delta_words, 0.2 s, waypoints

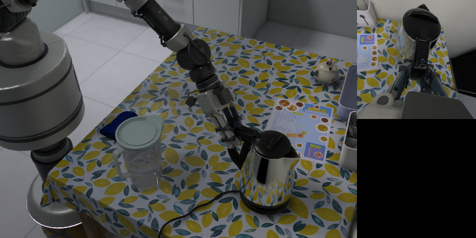R 116 766 746, 42 78 -46, -68 -6 -73, 25. Camera 949, -4 68 74, 100 6 0

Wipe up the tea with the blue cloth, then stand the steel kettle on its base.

R right 2 up 1 tipnear 1 tipright 1 close 25
